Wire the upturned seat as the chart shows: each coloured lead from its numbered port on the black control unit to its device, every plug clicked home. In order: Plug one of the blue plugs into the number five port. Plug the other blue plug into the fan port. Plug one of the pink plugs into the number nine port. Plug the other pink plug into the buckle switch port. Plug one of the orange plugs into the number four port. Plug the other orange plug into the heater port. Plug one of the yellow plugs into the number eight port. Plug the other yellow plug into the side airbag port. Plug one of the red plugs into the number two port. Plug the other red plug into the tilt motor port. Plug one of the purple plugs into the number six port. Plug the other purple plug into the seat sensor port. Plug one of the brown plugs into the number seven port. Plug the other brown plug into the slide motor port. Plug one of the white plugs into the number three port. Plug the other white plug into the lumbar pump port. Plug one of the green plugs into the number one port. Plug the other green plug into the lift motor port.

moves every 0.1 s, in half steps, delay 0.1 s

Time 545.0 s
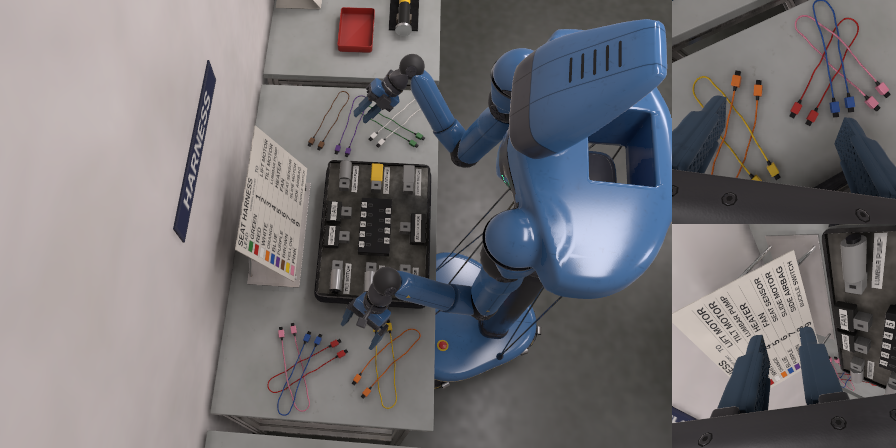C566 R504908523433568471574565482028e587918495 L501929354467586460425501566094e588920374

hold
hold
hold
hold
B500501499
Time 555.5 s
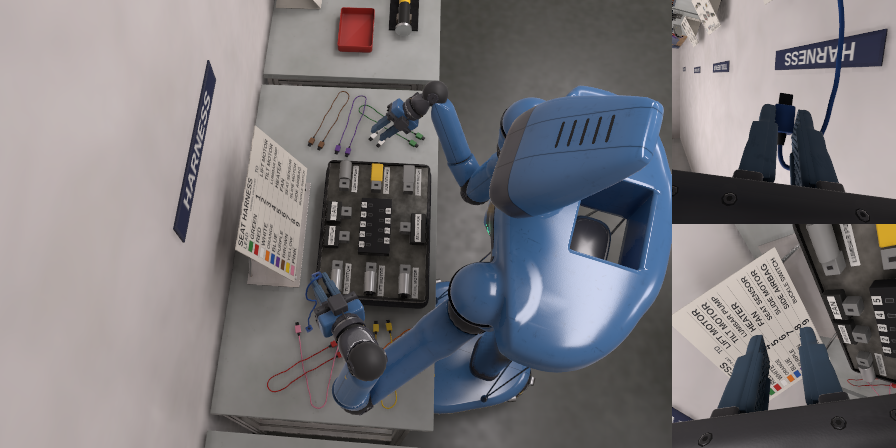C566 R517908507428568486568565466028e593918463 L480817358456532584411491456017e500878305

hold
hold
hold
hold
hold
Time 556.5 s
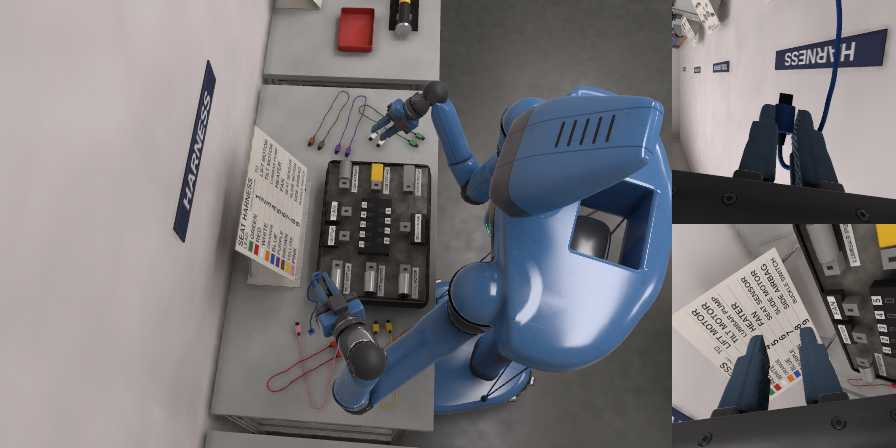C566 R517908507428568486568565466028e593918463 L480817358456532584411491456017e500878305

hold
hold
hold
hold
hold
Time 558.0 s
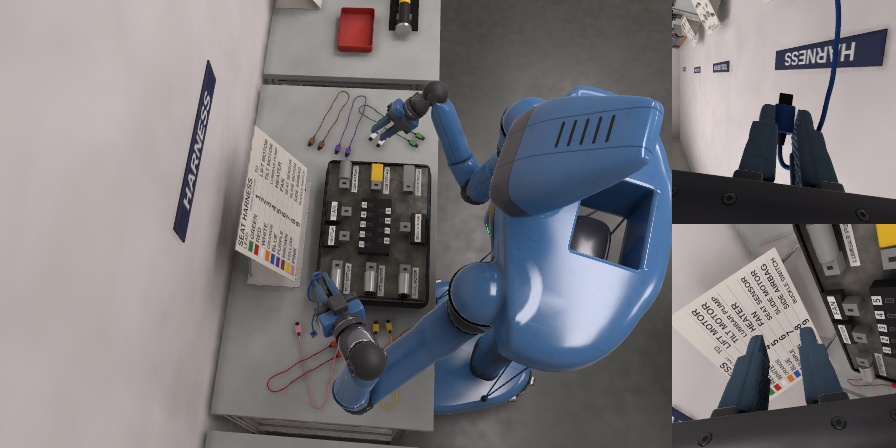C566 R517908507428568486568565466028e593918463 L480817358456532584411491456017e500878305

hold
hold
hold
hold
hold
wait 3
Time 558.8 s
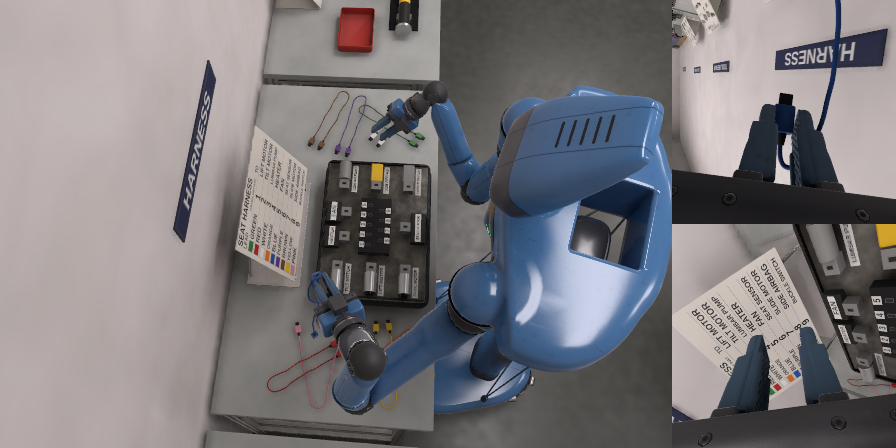C566 R517908507428568486568565466028e593918463 L480817358456532584411491456017e500878305

hold
hold
L489514500506502489500
L478528500511504480500
L475536502512504478500
L476538504512504478500
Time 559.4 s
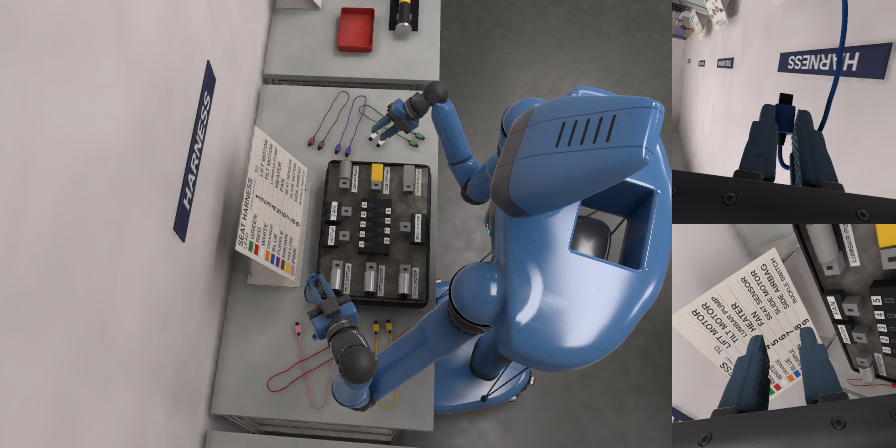C566 R517908507428568486568565466028e593918463 L477822359462532587409504458017e503883309

L478538505512504476500
L478540505512504476500
L481544506512504476500
L482546508512504476500
L484546509512504476500
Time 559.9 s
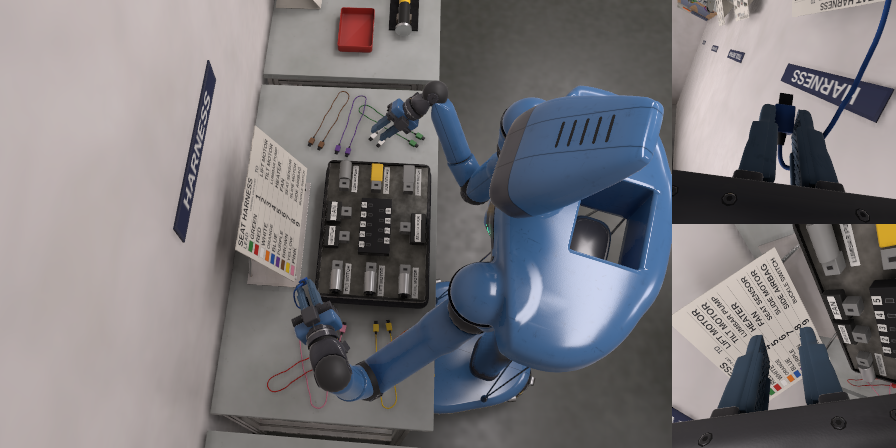C566 R517908507428568486568565466028e593918463 L471834360473529592412530464017e509893317

L485548511512504476500
L486552512510504476500
L487554512510504476500
L492554512510504476500
L495558513509504475500
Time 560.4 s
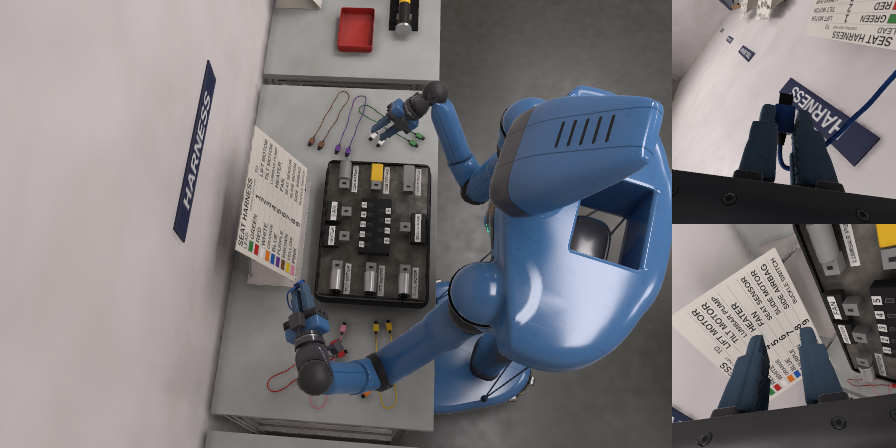C566 R517908507428568486568565466028e593918463 L467849364483524596420553472017e517902324

L496572510507500475500
L499588509506494478500
L509608522504490479500
L519620540502490480500
L531610569495496489500
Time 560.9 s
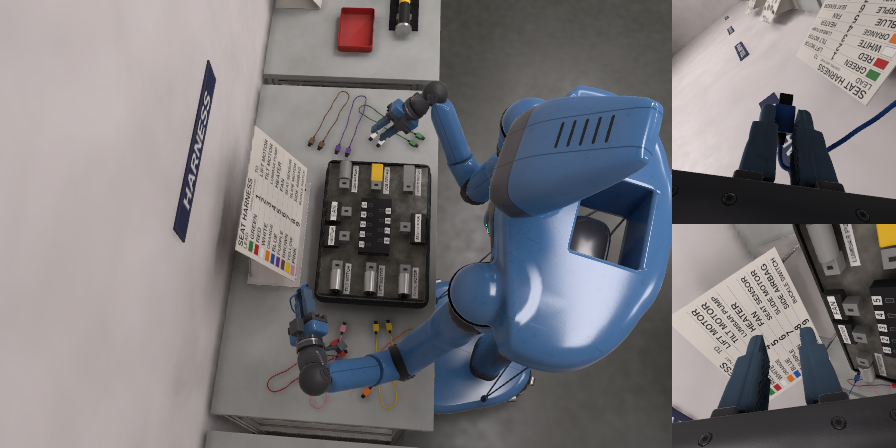C566 R517908507428568486568565466028e593918463 L468876370483522596435571473017e536914334

L542592595489500500500
L547576608485504511500
L550566616483510516500
L551560618481514521500
L551558618480516525500
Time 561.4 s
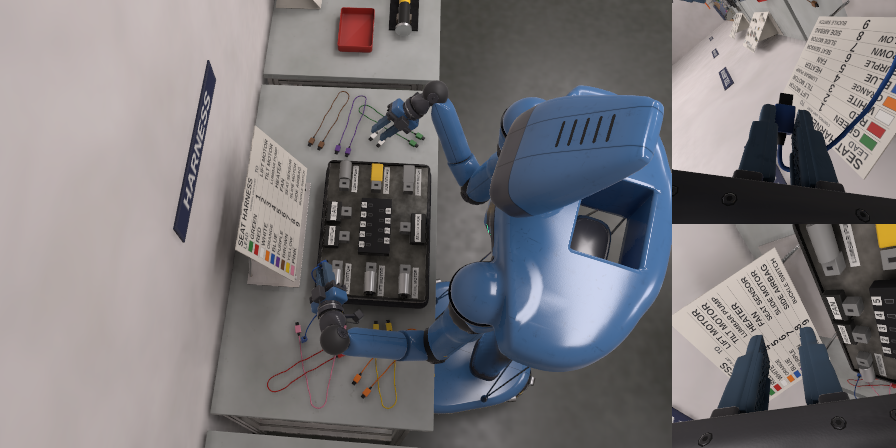C566 R517908508428568486568565466028e593918463 L481898400486534593427560467017e557919345

L551560618479518528500
L551560618478522531500
L551558618480524534500
L550558620480526536500
L550558620480530536500
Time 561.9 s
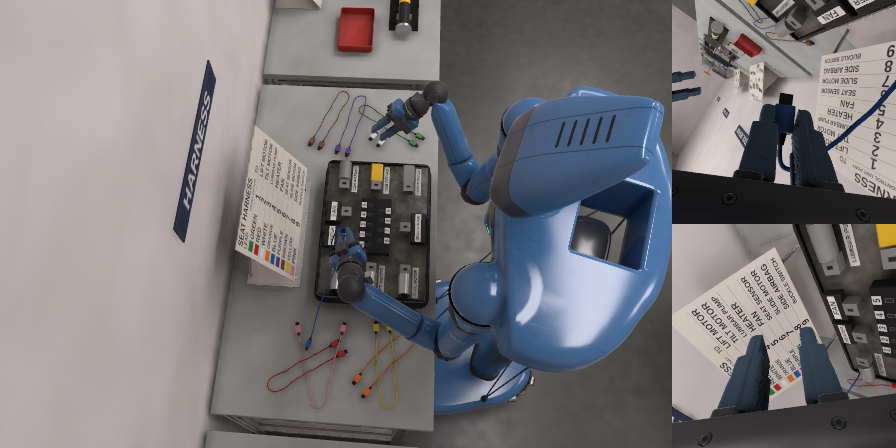C566 R517908507428568486568565466028e593918463 L495915433493549587407529476017e563920347

L549558618482530535500
L549560618483530533500
L547564615484528528500
L545576603482526520500
L538584586481522512500
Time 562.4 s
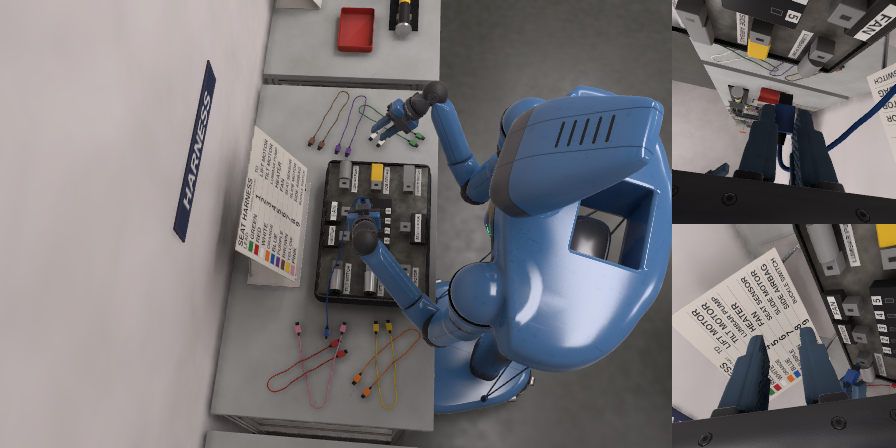C566 R517908507428568486568565466028e593918463 L509934464501563578400500501017e556918357

L524576557482514503500
L511558532486506497500
L503530514492502497500
L500506504
hold
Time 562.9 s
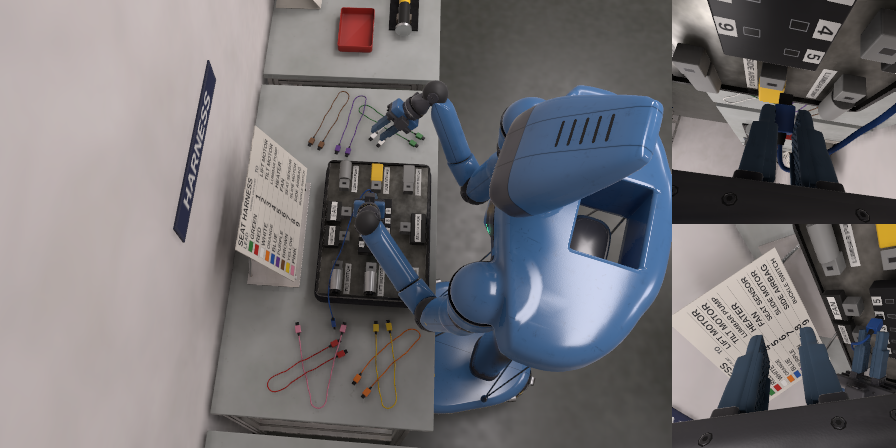C566 R517908507428568486568565466028e593918463 L512948472506571571400500508017e553917365

L500498500
L500502500
L500522500503502501500
L501540497505504502500
L501542497
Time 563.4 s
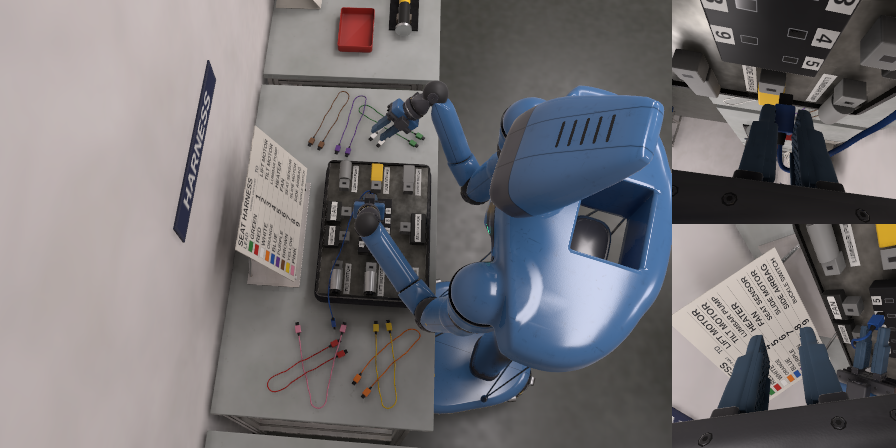C566 R517908507428568486568565466028e593918463 L512952472506569572400499509017e553917364

L499536498501500502500
L500524500
L502514499
L500510500
L500510500
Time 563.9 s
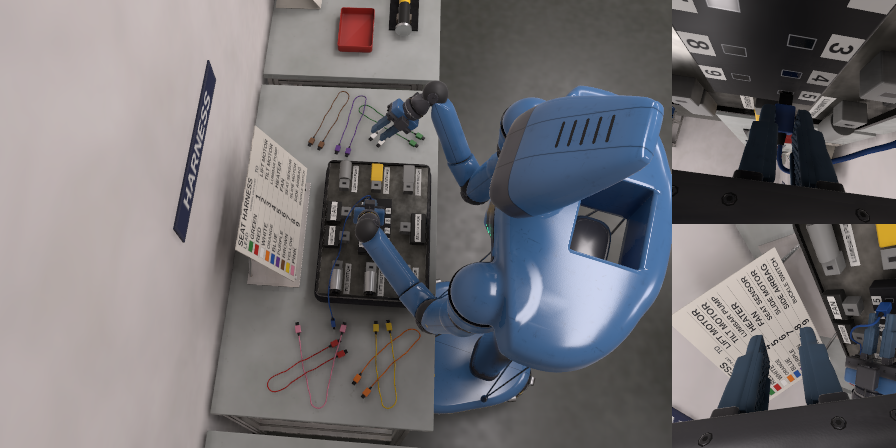C566 R517908507428568486568565466028e593918463 L512959472506569572400498509017e554917363

L500512500
L500518500
L500528500
L498534501
L498526501
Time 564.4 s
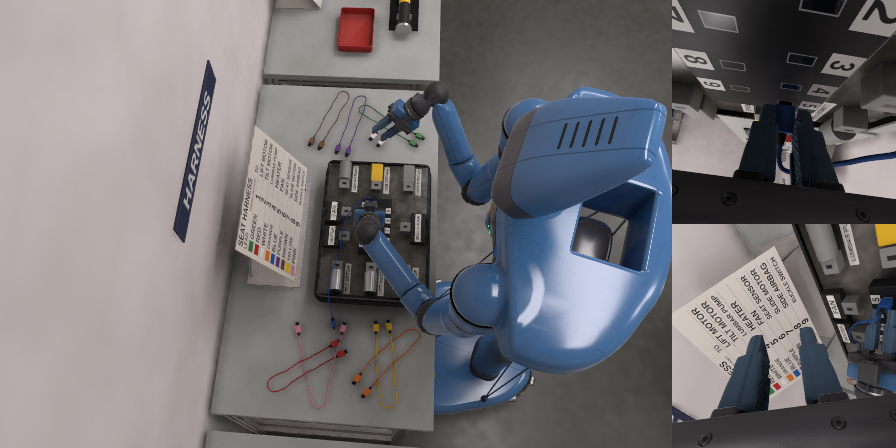C566 R518908507428568486568565466028e593918463 L512962472506568573400498509017e554917363

hold
hold
L498510501
L498502501496500500510
L498502501496500500507
hold
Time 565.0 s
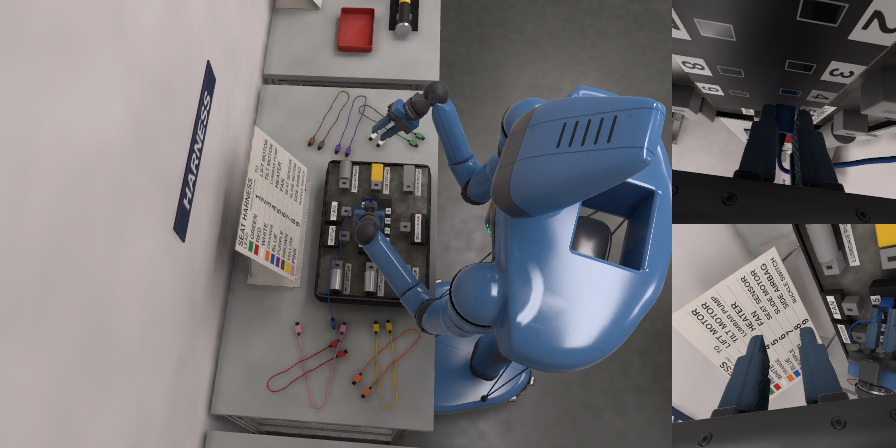C566 R517908507428568486568565466028e593918463 L512962472506568573400499510017e554917363

hold
L501494497
L501472480
L497446460
L496424443
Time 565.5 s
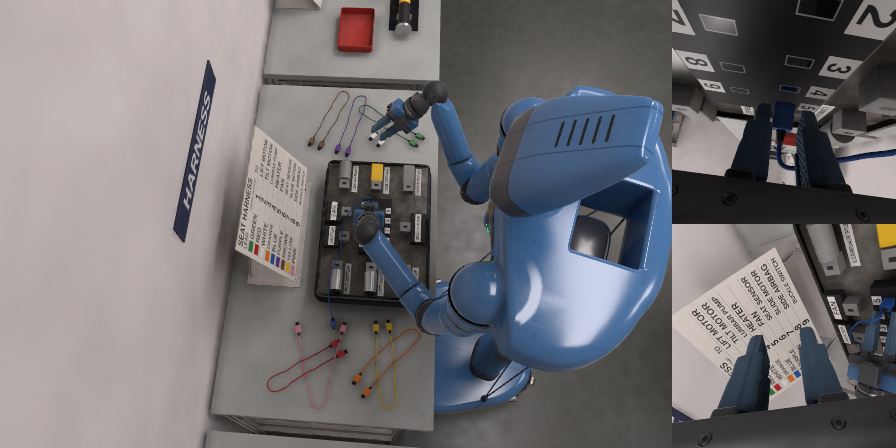C566 R517908508428568486568565466028e593918463 L512958469506569572400499510024e555918360

L494414429497498499516
L487418417490492496500
L479432407482486492500
L466462397476480490500
L457492390474476489500
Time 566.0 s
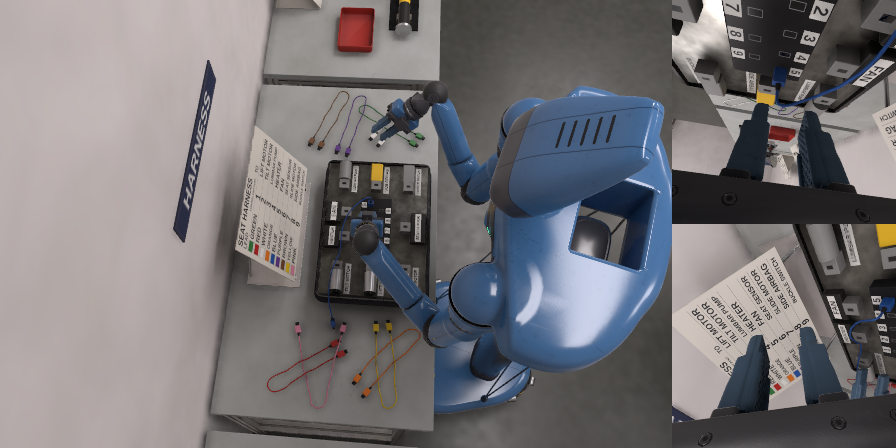C566 R517908507428568486568565466028e593918463 L508937447503575566400502501040e558919353

L451512386473472487500
L447520383471466488500
L447524383471462488500
L447526383471460488500
L447530383471458488500
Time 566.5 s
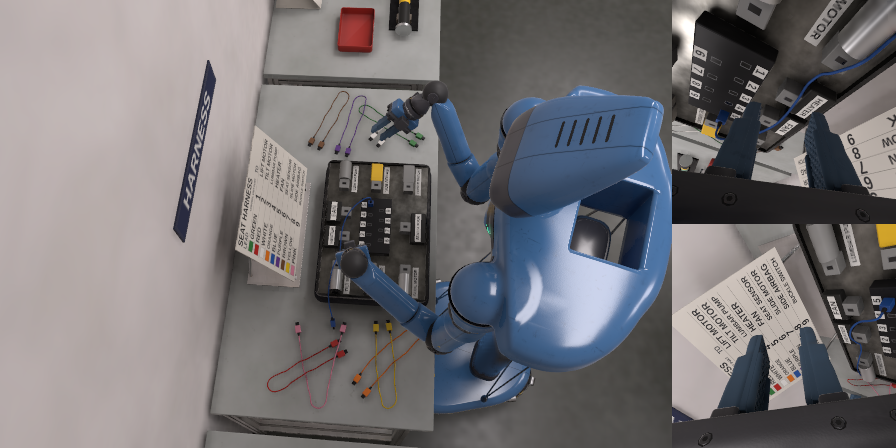C566 R517908507428568486568565466028e593918463 L494941415495589544405510469040e559920349

L447534388469454487500
L451552397468454485500
L457572405468456481500
L465588419472460479500
L471596436474464478500
